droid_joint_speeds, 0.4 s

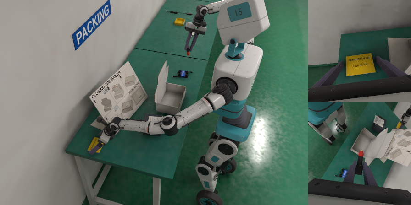R joints -19 131 36 115 -42 64 96, 403 -193 339, 14 32 -94, 81 50 30, 25. L joints 58 50 -63 45 70 -42 8, 667 555 18, 56 13 -82, 22 -97 0, 128. Torso joints 386. Base. Camera -126 1348 1341, 33 -65 -68, -89 -45 0

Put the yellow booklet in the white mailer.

[0.00, 0.00, 0.00, 0.00, 0.00, 0.00, 0.00, 1.00, 0.00, -0.01, 0.00, -0.02, 0.01, 0.00, -0.02, 0.31, 0.000, 0.000, 0.000, 0.000]
